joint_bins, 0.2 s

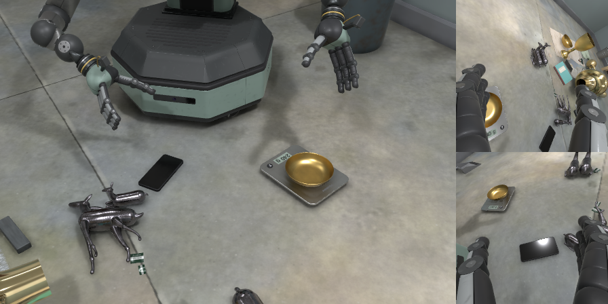R joints 10 34 -16 115 -66 -11 139, 477 -52 230, 28 81 -52, 91 -39 -12, 126, tips 0 -75 145, 23 74 147, 0 74 147, -23 74 147. L joints -7 133 -61 141 45 -23 -132, 440 462 367, 86 2 -51, 36 -74 57, 126, tips 0 76 145, 23 -74 147, 0 -74 147, -23 -74 147. Torso joints 71. Camera 1553 426 1016, -75 -15 -64, -19 98 0

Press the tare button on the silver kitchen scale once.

128 128 128 127 128 128 127 255 128 128 128 128 128 128 128 128 128 128 128 128 126 114 140 125 109 122 169 255 128 128 128 128 128 128 128 128 128 128 128 128 129
